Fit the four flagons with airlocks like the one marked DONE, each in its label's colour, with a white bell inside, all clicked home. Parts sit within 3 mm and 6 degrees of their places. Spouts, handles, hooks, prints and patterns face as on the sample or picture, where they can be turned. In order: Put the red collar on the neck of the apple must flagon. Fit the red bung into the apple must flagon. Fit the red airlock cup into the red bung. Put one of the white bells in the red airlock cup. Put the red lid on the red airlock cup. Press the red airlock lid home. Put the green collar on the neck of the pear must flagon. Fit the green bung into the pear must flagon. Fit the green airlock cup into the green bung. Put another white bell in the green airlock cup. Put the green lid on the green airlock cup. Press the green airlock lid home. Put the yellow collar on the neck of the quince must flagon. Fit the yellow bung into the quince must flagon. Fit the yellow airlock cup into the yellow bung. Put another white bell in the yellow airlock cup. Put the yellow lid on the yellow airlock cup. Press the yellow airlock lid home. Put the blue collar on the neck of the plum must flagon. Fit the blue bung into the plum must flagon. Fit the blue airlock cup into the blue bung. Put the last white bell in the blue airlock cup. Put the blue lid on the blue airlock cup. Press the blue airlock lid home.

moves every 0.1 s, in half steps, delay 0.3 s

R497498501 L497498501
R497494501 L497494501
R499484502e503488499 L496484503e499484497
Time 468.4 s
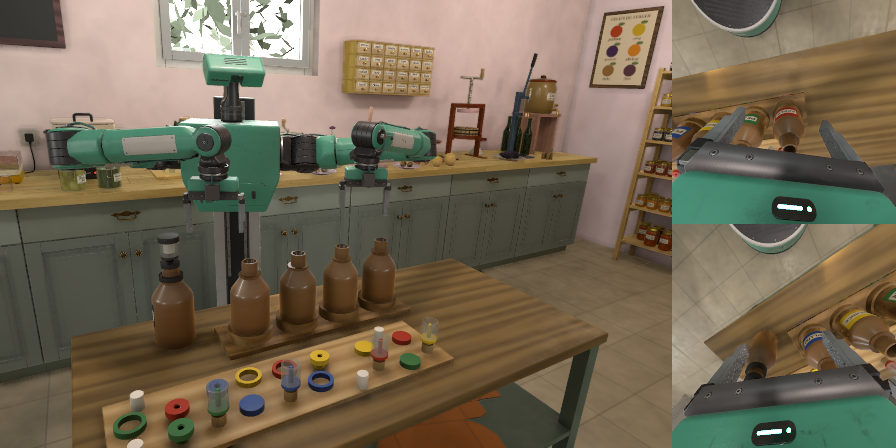C517 R432589503500600500599500514110e341545522 L525588547500600500599500515110e575546624

R498468504e503472499 L498468504e499468497
R498454504e503458499 L498454504e499458497
R496446503e503454499 L496446503e498454495
R497444501e503452499 L497444501e498452495
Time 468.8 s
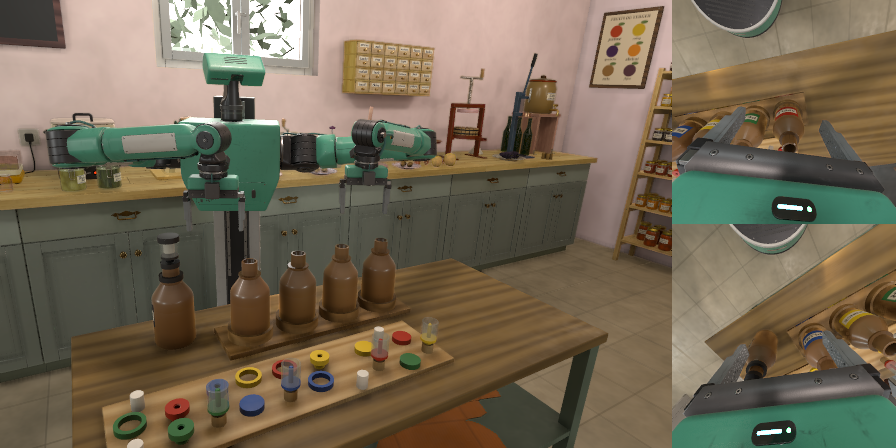C517 R432586503500600500599500514110e342542522 L525584547500600500599500515110e575543624

R497448501e503454499 L497446501e498452495
R497454501e503458499 L497452501e500454496
R498454504e503458499 L497454501e500454496
R498454504e503456499 L497454501e499454497
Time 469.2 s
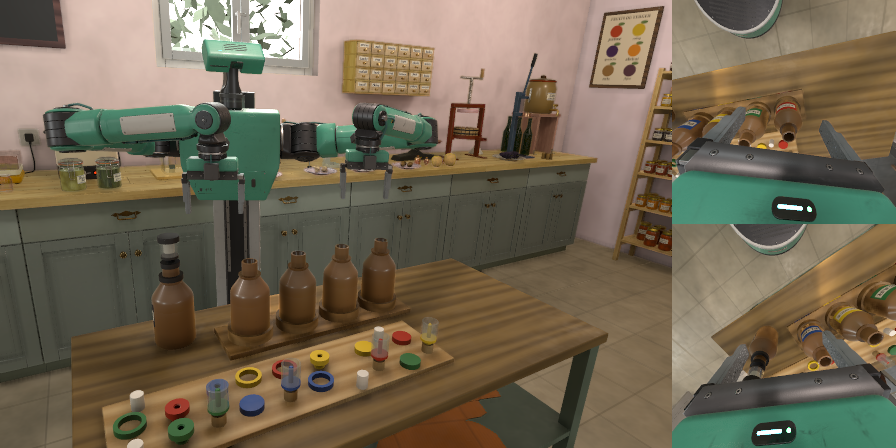C517 R432575503500600500599500514110e342531522 L525573547500600500599500515110e575533624

R496458503e503458499 L499456502e499456497
R497458501e503460499 L498456504e499458497
R497456501e503460499 L496454503e500458496
R497458501e503460499 L497458501e500456496
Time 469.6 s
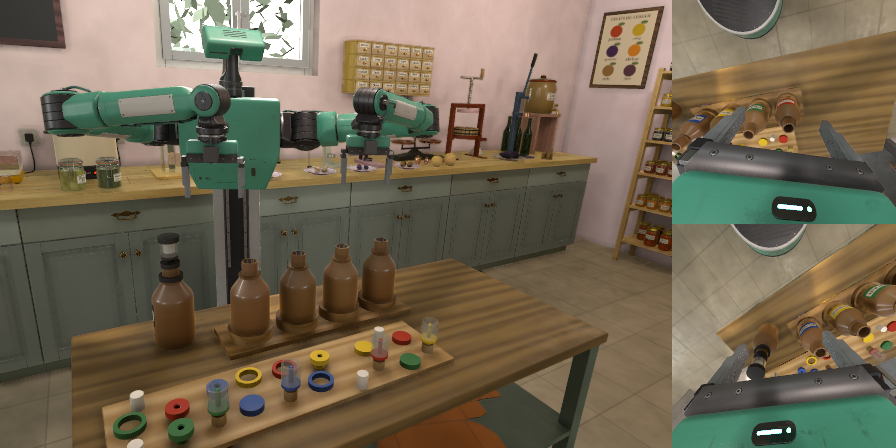C517 R432566503500600500599500514110e342522522 L525564547500600500599500515110e575524624

R496468503e501464498 L497468501e499458497
R496482503 L496482503e499474497
hold
hold
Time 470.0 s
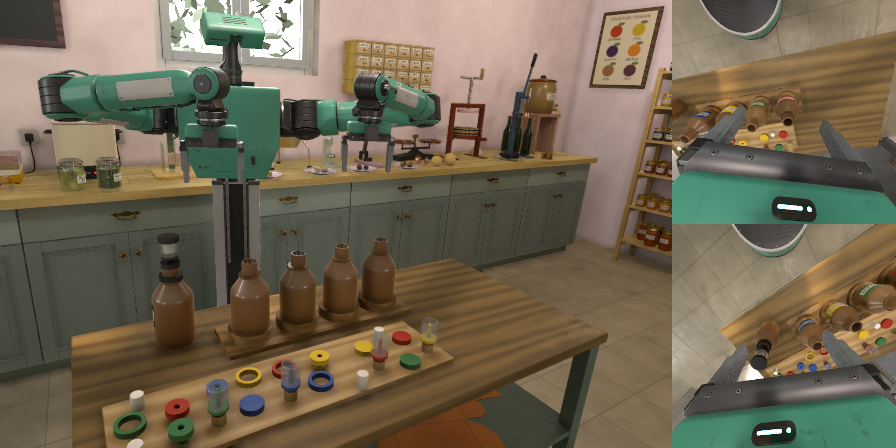C517 R432558503500600500599500514110e341513522 L525556547500600500599500515110e575515624

hold
hold
hold
B501499503
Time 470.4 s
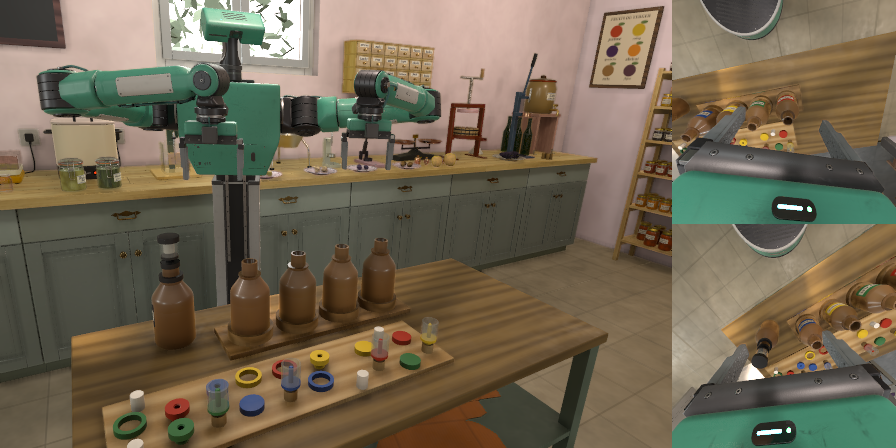C517 R432557503500600500599500514110e341512522 L525555547500600500599500515110e575514624

B502498510
B504496519
R499498502 B507494529
B509493539
B511491548
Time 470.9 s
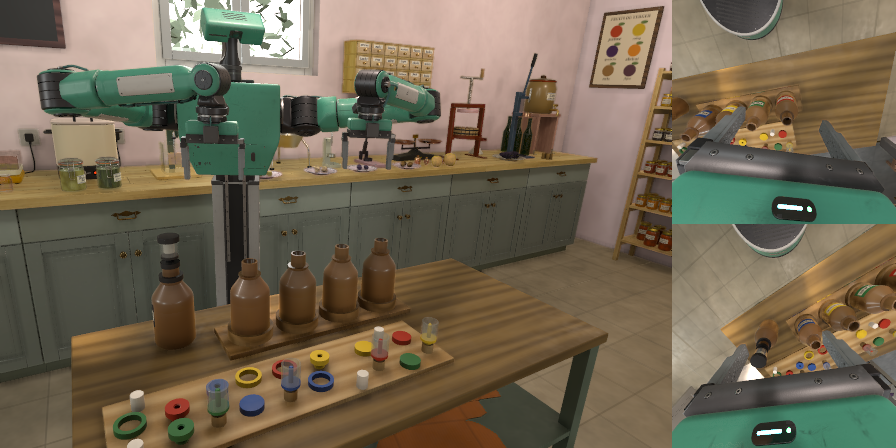C517 R434557503500600500599500516110e344512519 L526555549500600500599500517110e575514627

B513489556
B514488564
B516488570
B517486574
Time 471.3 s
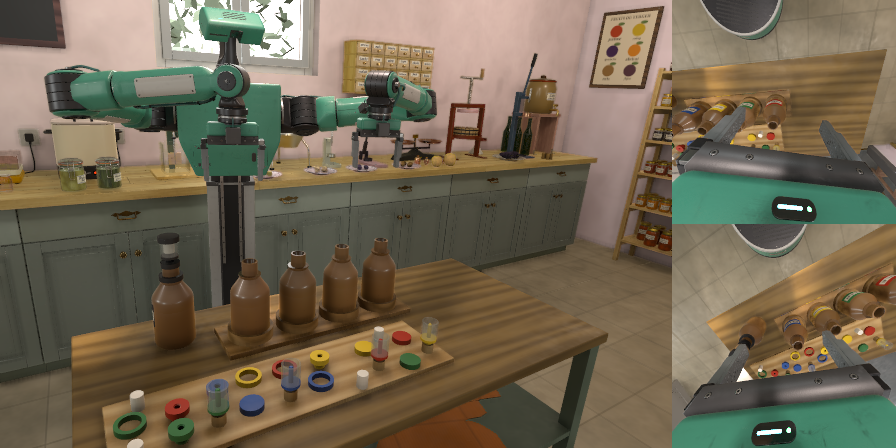C517 R449557502500600500596500528110e359512506 L534555559500600500596500528110e573514644

B518485578
B519485581
B520485583
B519485583
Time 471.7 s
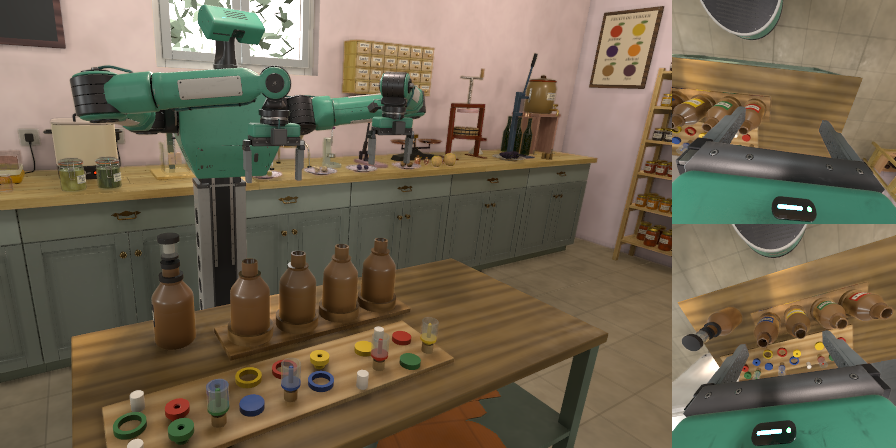C517 R474557505500600500588500547110e387512490 L546555579500600500588500548110e565514671

B519485582
B519486580
B518486577
B516487571
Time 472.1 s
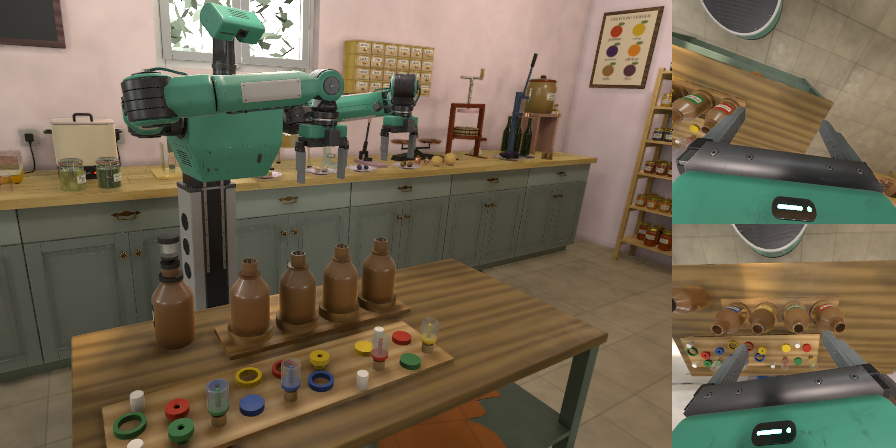C517 R502557515500600500574500567110e421512479 L554555604500600500574500568110e550514698

B515488566
L496496500 B513489559
B511490552
B510492543
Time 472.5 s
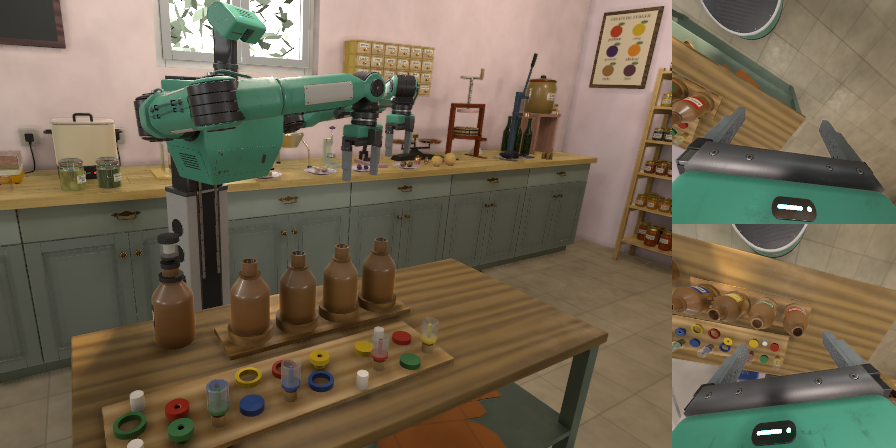C517 R525557529500600500558500582110e452512477 L556555627500600500557500582110e532514718

B508494534
B505495524
B503497513
hold
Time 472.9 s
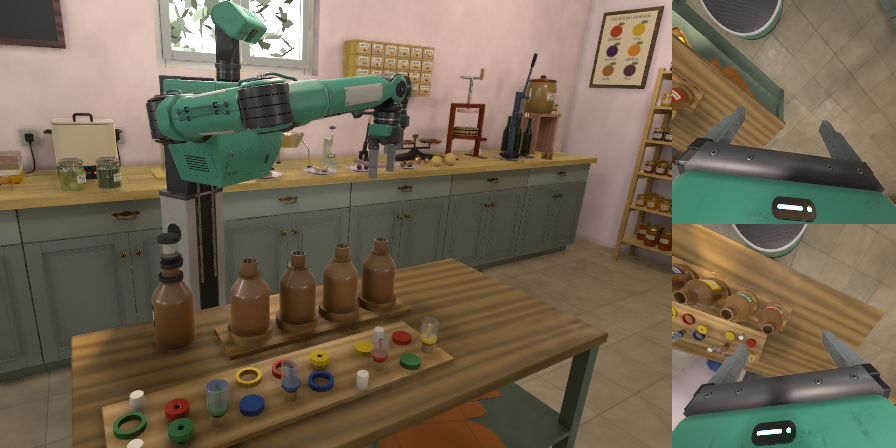C517 R537557542500600500545500589110e471512479 L554555643500600500545500590110e519514729

hold
hold
hold
R495490493
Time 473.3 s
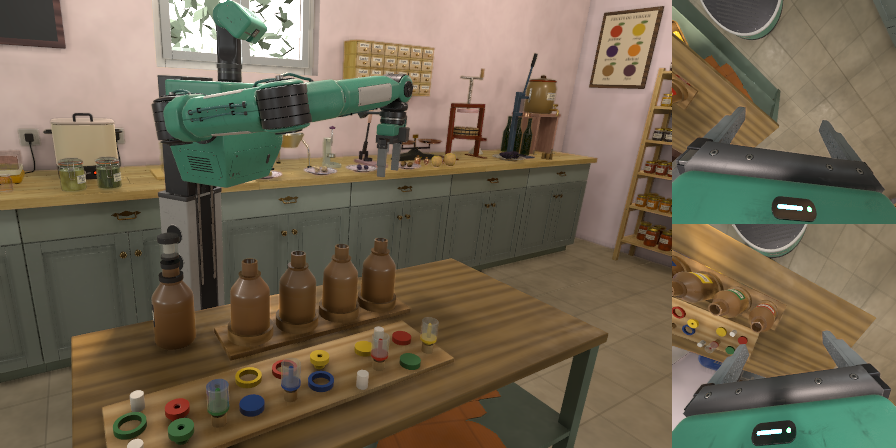C517 R540557545500600500542500591110e474512479 L553555647500600500541500591110e516514730

R488486483
R474500461
R461520439500500500462
R453538422
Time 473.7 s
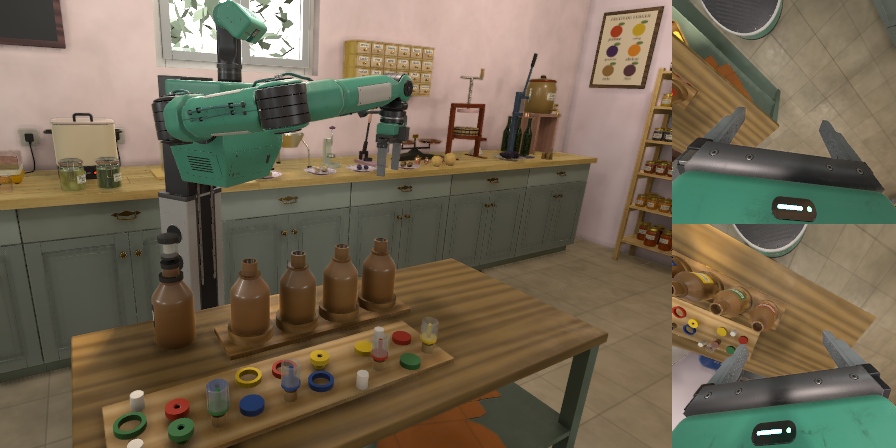C517 R539555543500600500542500591110e473512478 L553555647500600500542500591110e516514730

R450546416
R450552416
R449554418
R450554418
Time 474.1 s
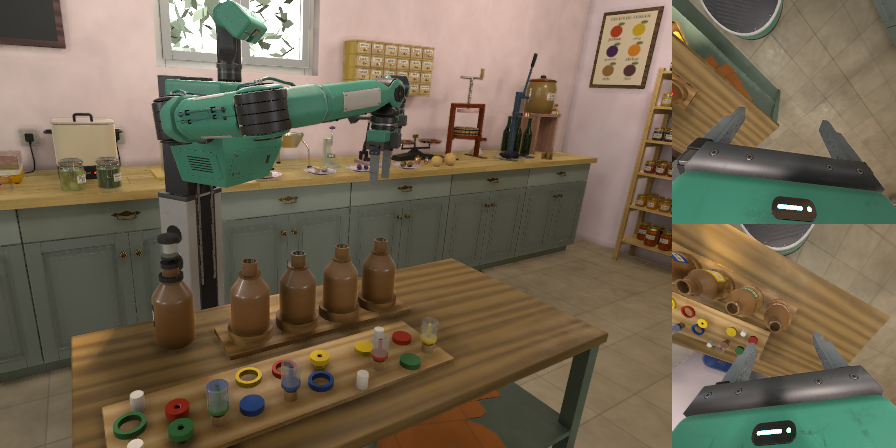C517 R531562528500600500542500591072e462517466 L553555646500600500542500591110e516514730

R451556417e425528453
R451558417500498500500e425526457
R450556418e424524464 Le504500497
R450558420
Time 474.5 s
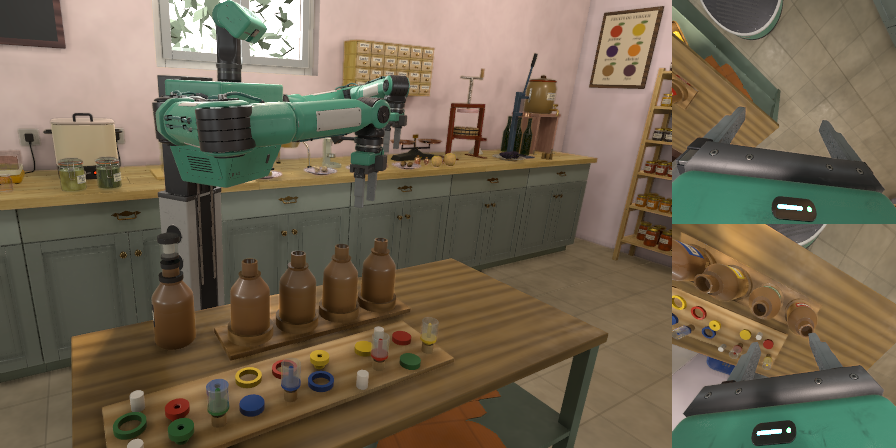C517 R521574511500600500542500591072e446523455 L553555647500600500542500591110e516514730

R452560419
R452558419
R452560419
R453560422
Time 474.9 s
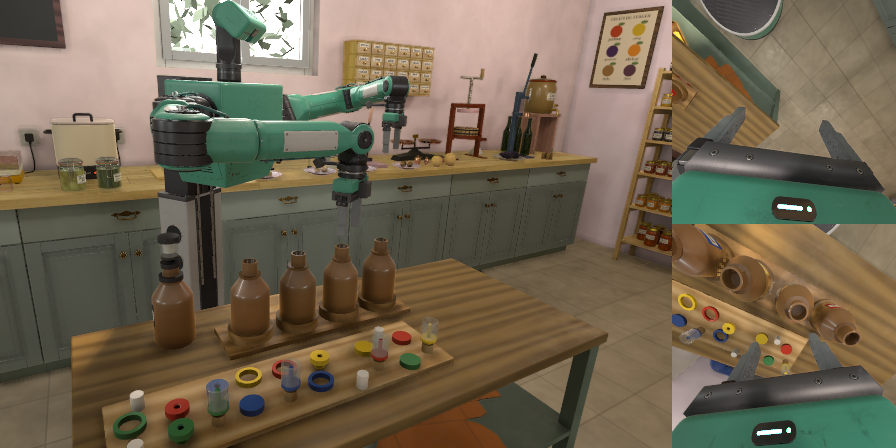C517 R510587494500600500541500591072e430529447 L553555647500600500542500591110e516514730

R453560422
R453562422
R453562422498498499500e447512495
R455564423e449506495
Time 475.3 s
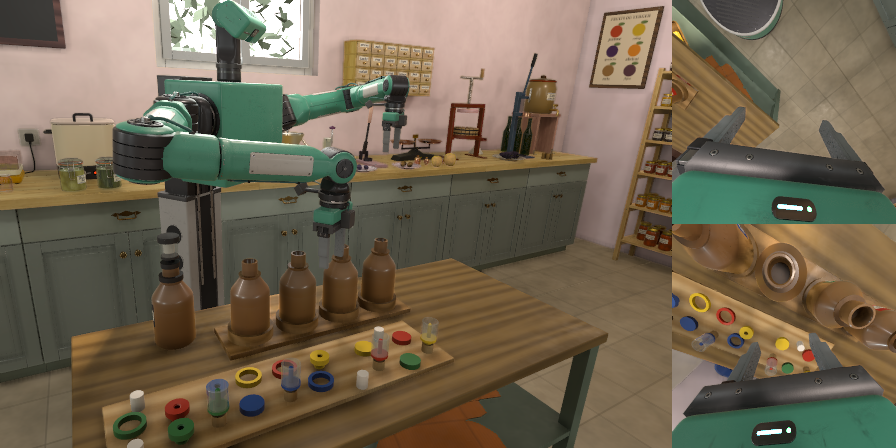C517 R501600477500600500541500591072e414533444 L553555646500600500542500591110e516514730

R455564423
R456566426500500500500
R457566428
R462564435
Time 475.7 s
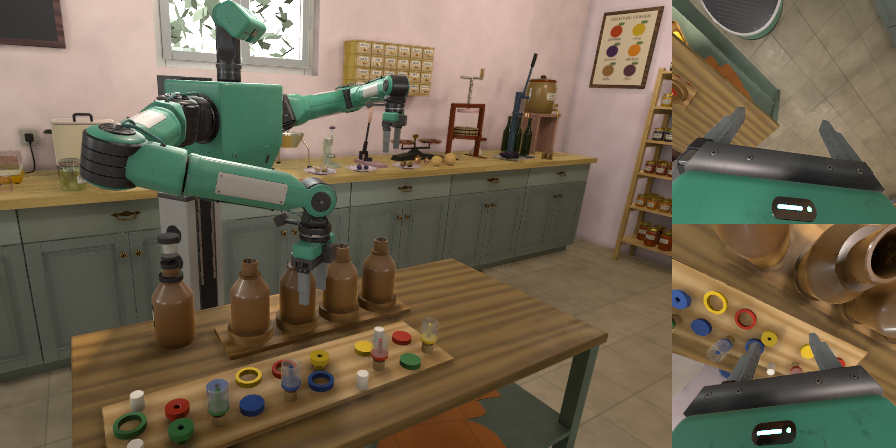C517 R491614460500600499540501592072e403536443 L553555646500600500542500591110e516514730

R470560448
R479548465
R486536482
R494522495
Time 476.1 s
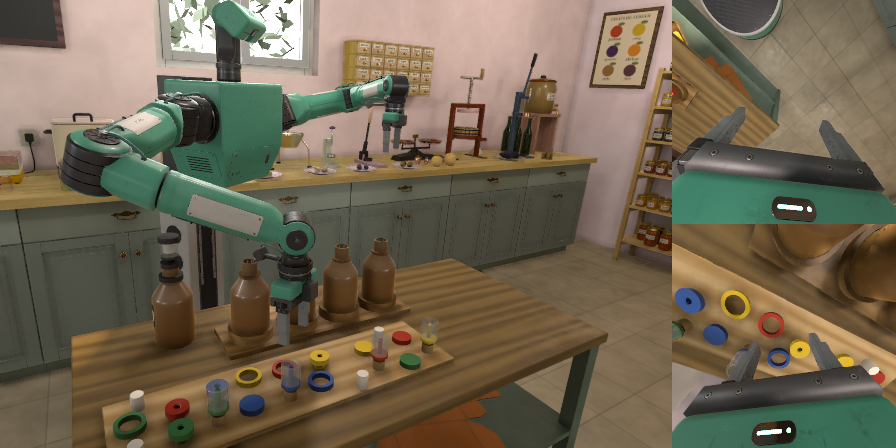C517 R483628446500600499540501592072e397539443 L553555646500600500542500591110e516514730

R498512499
hold
hold
R499498502
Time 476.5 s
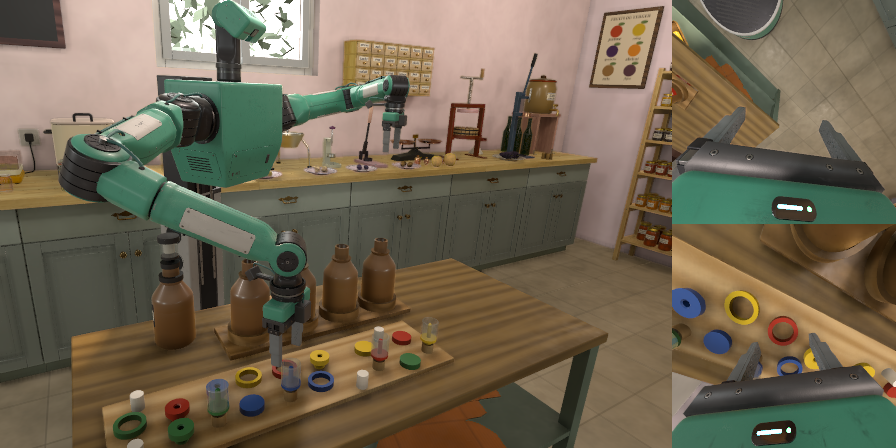C517 R481634444500600499540501592072e397540443 L553555646500600500542500591110e516514730

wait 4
R497496501
hold
hold
hold
R496510503
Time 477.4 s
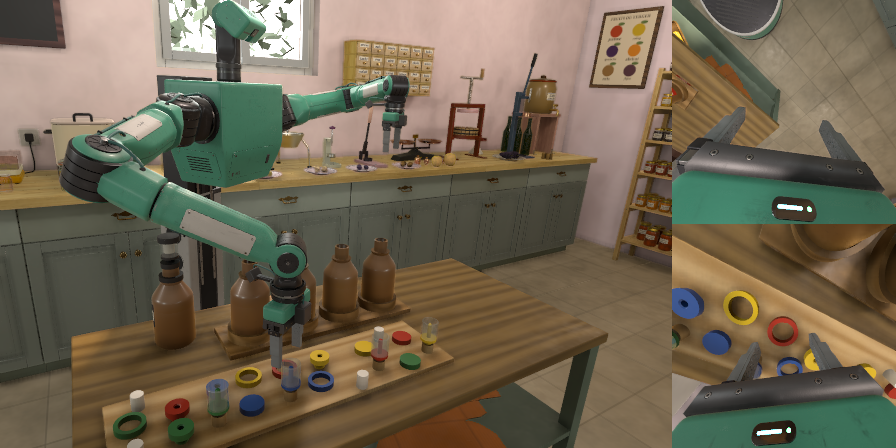C517 R481634444500600499540501592072e397540443 L553555646500600500542500591110e516514730

R495520502
R493524501
R494524499
R495524502
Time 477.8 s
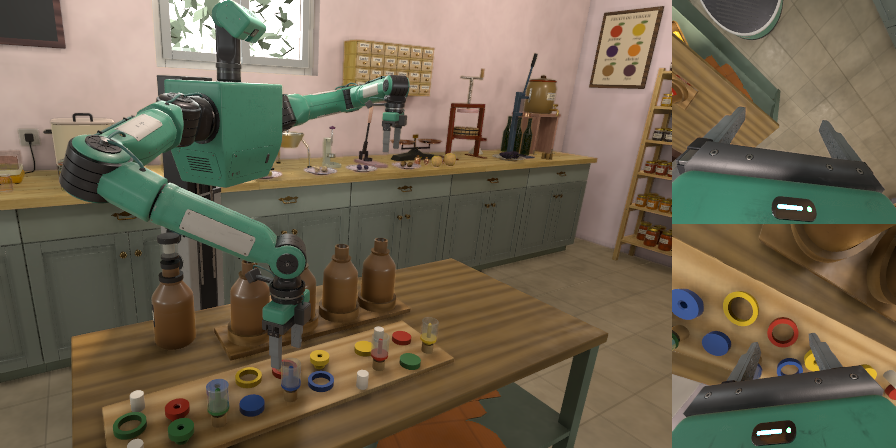C517 R481637444499600499540501592072e397541443 L553555646500600500542500591110e516514730

R497522501
R497514501
R497508501
R499504502
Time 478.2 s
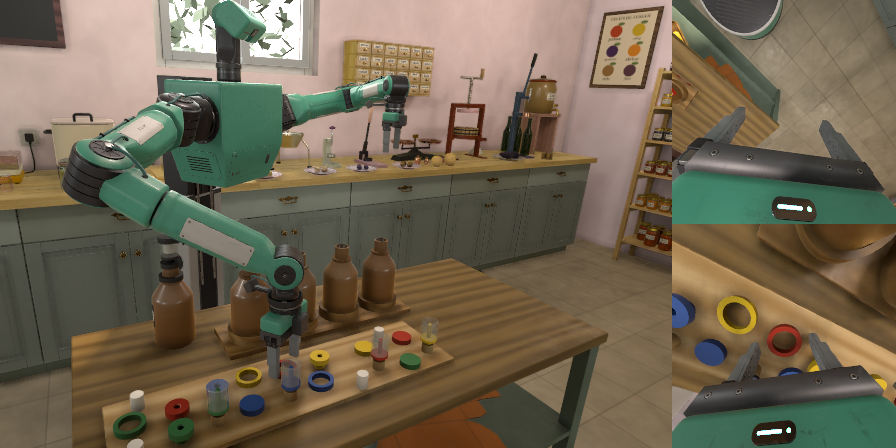C517 R480642444500600499540501592072e398543444 L553555646500600500542500591110e516514730

hold
hold
R497498501500500500460
R497498501500500500460
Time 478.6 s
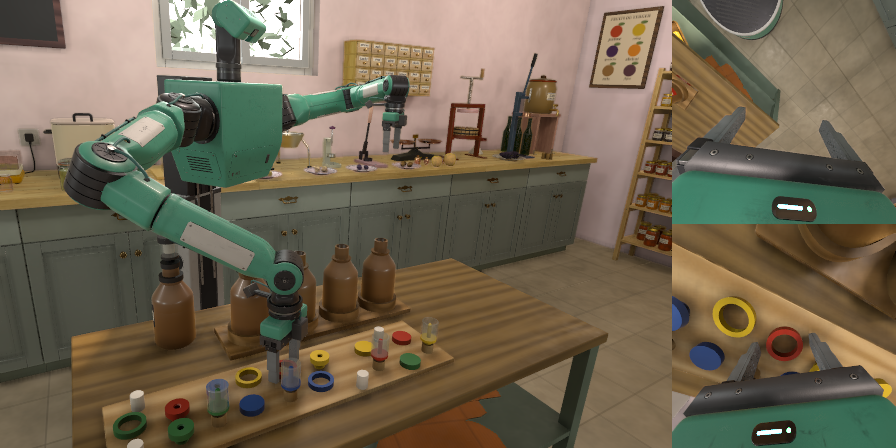C517 R480643444500600499540501592072e398544444 L553555646500600500542500591110e516514730

R497498501500500500460
R500498500500500500460
R500498500500500500490
R499496502501500498490
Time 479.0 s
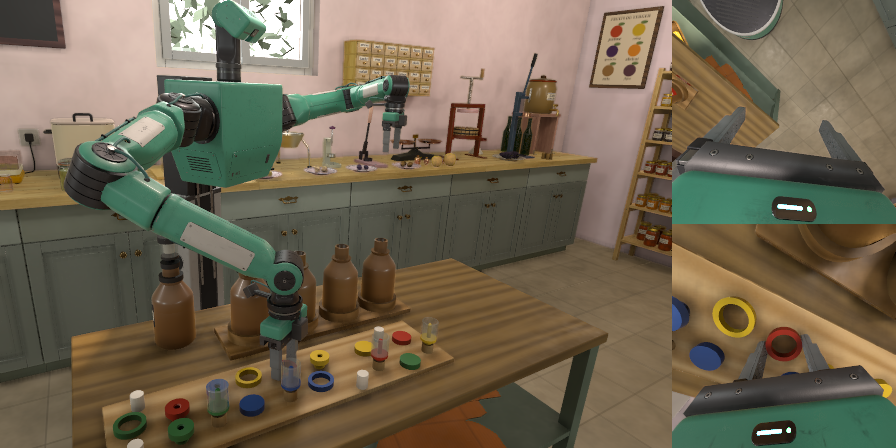C517 R480643444500600499540501592050e398544444 L553555646500600500542500591110e516514730

R499492502501500498490
R497480501500500500500
R499466502
R507440512500504500500e497476496
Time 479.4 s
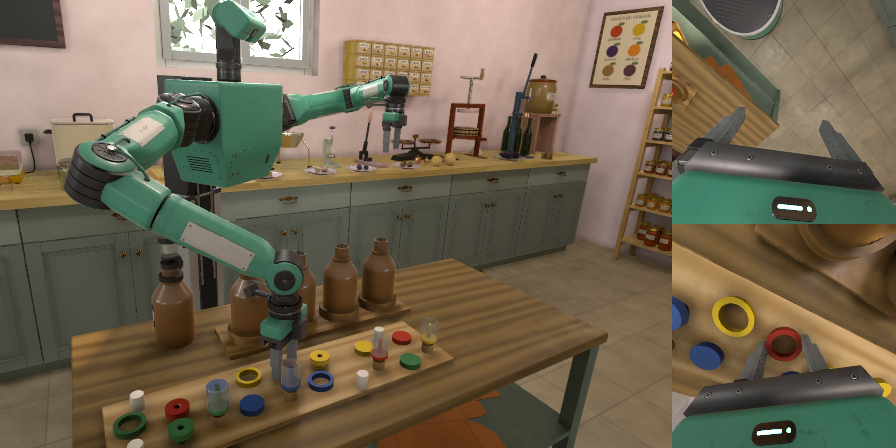C517 R480643444500600499540500592050e398544444 L553555646500600500542500591110e516514730

R516420526500506500500
R528412544500510500500
R538416560500514500500
R545424568500516500500
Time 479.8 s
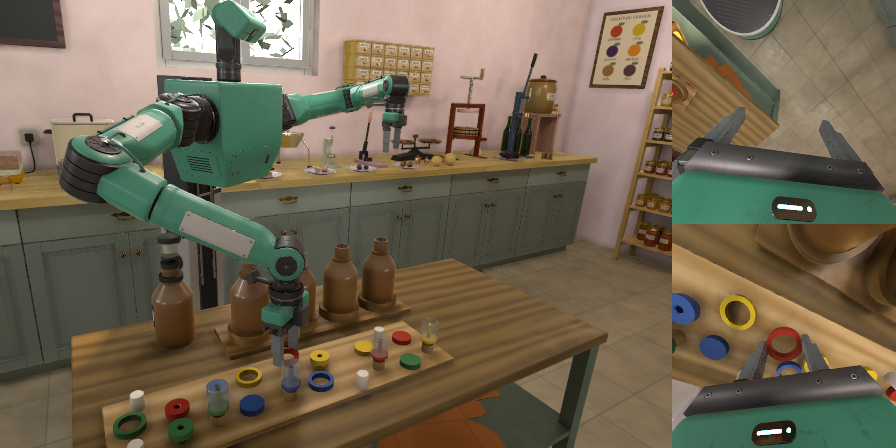C517 R482632446500600499542501591050e396539443 L553555646500600500542500591110e516514730

R548430572500518500500
R550434575500520500500
R551438578500520500500
R552442581502522501500e576484508
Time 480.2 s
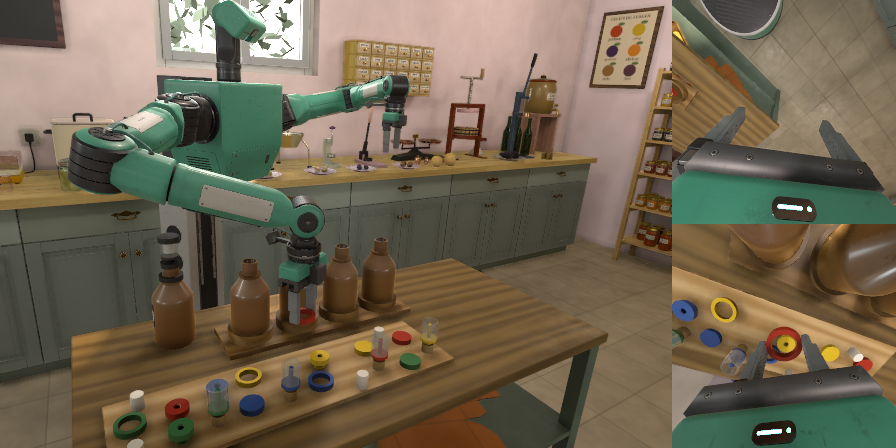C517 R491615460500600499552501585050e403537443 L553555646500600500542500591110e516514730

R555444580500522500500e577484510
R554444581500522500500e577490515
R556446582501522498500e584488520
R555452584501522498500
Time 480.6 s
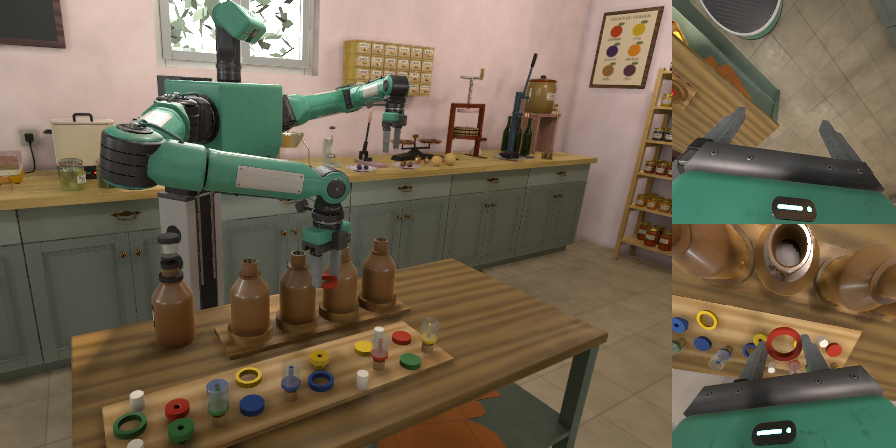C517 R503603476500600499565501576050e417534444 L553555646500600500542500591110e516514730

R555454584500522500500
R557454585500520500500
R557460585500518500500
R559464586501516498500
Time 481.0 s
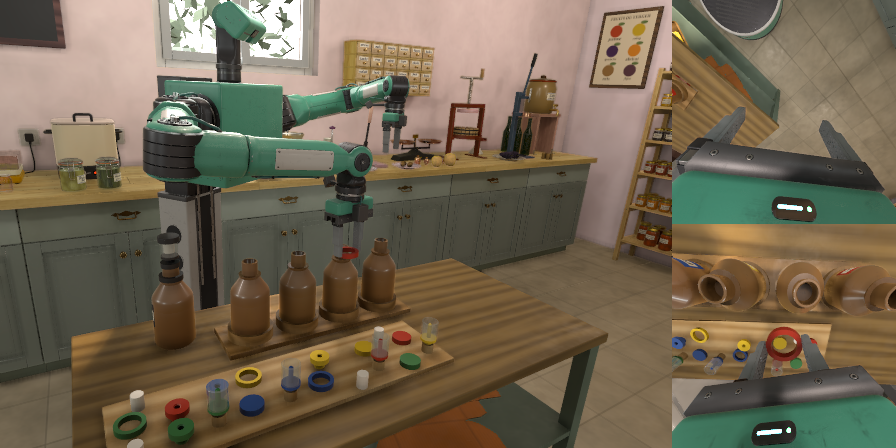C517 R516592494500600499577500564050e434531449 L553555646500600500542500591110e516514730

R559470586501514498500
R554488581501510498500
R547504569
R528520544500502500500
